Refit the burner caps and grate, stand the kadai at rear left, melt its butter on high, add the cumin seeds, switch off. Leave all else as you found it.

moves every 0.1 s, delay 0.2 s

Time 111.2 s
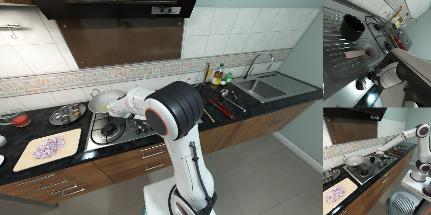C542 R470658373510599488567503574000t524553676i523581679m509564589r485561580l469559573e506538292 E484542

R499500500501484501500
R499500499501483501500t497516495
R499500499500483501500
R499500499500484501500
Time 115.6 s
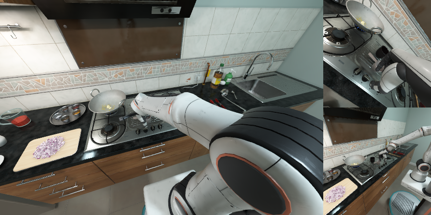C542 R470642374512599502465502594025t521534677i521599678m509562605r486557594l470555585e530533266 E484542

hold
B500502500
B500509500
B500519500
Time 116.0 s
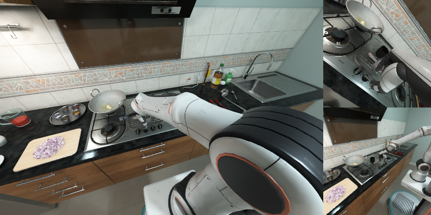C542 R470642374512599502465502594025t521534677i521599678m509562605r486557594l470555585e530533266 E484542

B500529501
B500537501
B500545501
B500553501
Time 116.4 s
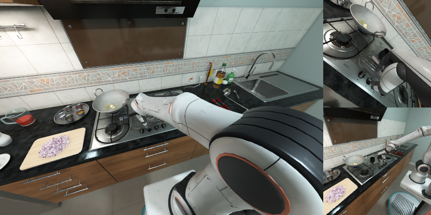C542 R470642374512599502465502594025t521534677i521599678m509562605r486557594l470555585e530533265 E484542

B501559501
B501563501
B500566501
B500568501
